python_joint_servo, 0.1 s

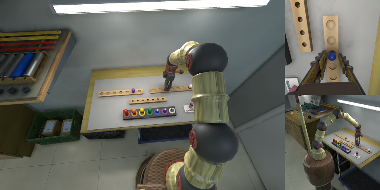R joints -1 27 28 80 0 45 -95, 667 16 63, 0 0 -100, 99 12 0, 38. Torso joints 288. Camera 51 194 861, 55 2 -83, 3 -100 0
arm.servo_j([-0.024, 0.473, 0.491, 1.391, -0.001, 0.783, -1.663])
arm.gripper.move(0.038)
torso.move(0.288)

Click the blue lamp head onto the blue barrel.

arm.servo_j([-0.025, 0.480, 0.499, 1.392, -0.002, 0.765, -1.662])
arm.gripper.move(0.000)
